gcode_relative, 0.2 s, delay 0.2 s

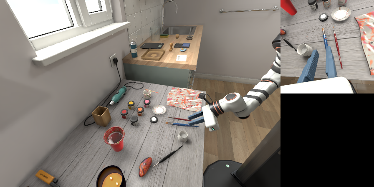R 253 -324 807, 63 -44 -64, -58 -82 0, 29. Camera 632 22 1345, -25 -76 -60, -92 38 -9

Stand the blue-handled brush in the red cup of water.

G91 G1 X-2.0 Y0.7 Z-6.1
